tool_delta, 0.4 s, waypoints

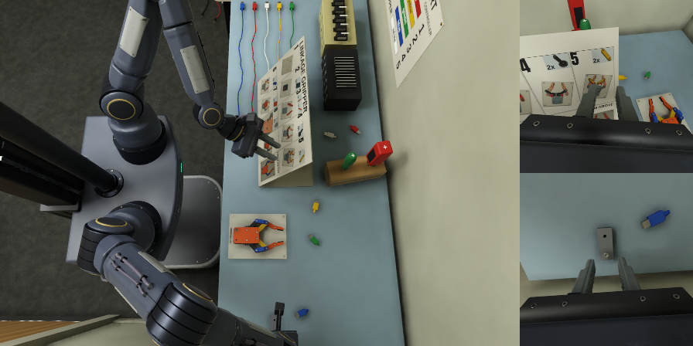R 36 1054 -170, 0 100 0, 100 0 0, 34. L 33 881 338, 76 61 -23, -28 0 -96, 28. Base. Camera 1917, -1 96 30, 100 1 0

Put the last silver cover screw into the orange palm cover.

R501499537500499501493 B500500500
